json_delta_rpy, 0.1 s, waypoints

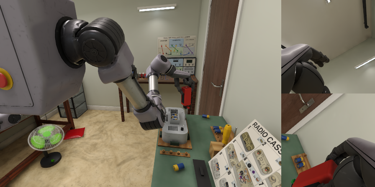R 456 -508 312, -19 -32 -93, 44 -87 21, 36, tips 15 21 124, 23 71 125, 5 72 125, -12 42 56, -28 39 52. L 311 270 381, 98 -14 -16, -17 -4 -98, 96, tips 15 12 123, 26 -105 124, 5 -106 125, -16 -106 122, -40 -102 103. Base. Camera -322 -375 590, 92 15 -35, 15 -99 -4

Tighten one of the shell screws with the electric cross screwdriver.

{"right": {"position": {"x": 0.0, "y": 0.0, "z": -6.0}, "rotation": {"roll": 0.1, "pitch": 0.1, "yaw": 0.1}, "grip": 0.23, "thumb": {"thumb_x": 4.5, "thumb_y": 43.3, "thumb_z": -18.2}, "index": {"index_x": -1.9, "index_y": -23.4, "index_z": -7.3}, "middle": {"middle_x": 0.0, "middle_y": -22.2, "middle_z": -9.0}, "ring": {"ring_x": 0.1, "ring_y": 0.0, "ring_z": -0.1}, "little": {"little_x": 0.2, "little_y": 0.1, "little_z": -0.1}}, "left": {"position": {"x": 0.1, "y": -0.7, "z": -0.1}, "rotation": {"roll": 0.0, "pitch": 0.0, "yaw": -0.1}, "index": {"index_x": 0.0, "index_y": 0.1, "index_z": 0.0}, "middle": {"middle_x": 0.0, "middle_y": 0.1, "middle_z": 0.0}}, "base": {"forward": -0.2, "left": -0.1, "turn_left": 0.0}}
